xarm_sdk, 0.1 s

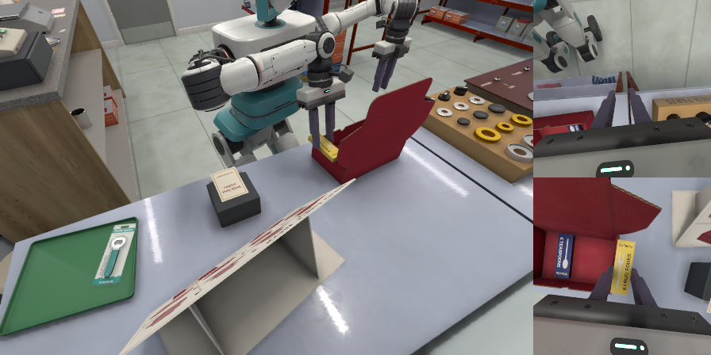R 417 -84 120, 27 -5 -96, -16 -99 1, 39. L 327 328 118, 0 0 -100, 16 99 0, 32. Base. Camera 792 -577 603, -55 41 -73, 62 78 -3
right.set_servo_cartesian([416.5, -84.1, 119.8, 179.6, -15.7, -9.2])
right.set_gripper_position(260)
left.set_servo_cartesian([327.4, 328.0, 117.8, 179.9, 0.0, 170.6])
left.set_gripper_position(209)
base.move(0.0, 0.0, 0.0)

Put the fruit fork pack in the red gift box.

right.set_servo_cartesian([429.5, -19.6, 115.8, 180.1, -15.9, -9.2])
right.set_gripper_position(239)
left.set_servo_cartesian([327.3, 328.2, 117.6, 180.0, 0.0, 170.6])
